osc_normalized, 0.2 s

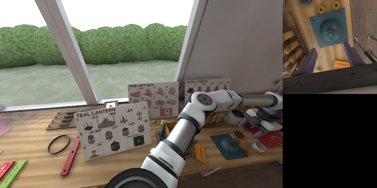R 460 -624 189, 0 0 -100, -100 2 0, 62. Base. Head -7 39. Camera 255 -10 674, 77 -9 -63, -12 -99 0

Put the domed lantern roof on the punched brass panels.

[0.003, -0.001, -0.218, 0.000, 0.000, 0.000, -0.12, 0.000, 0.000, 0.000, 0.000, 0.000]
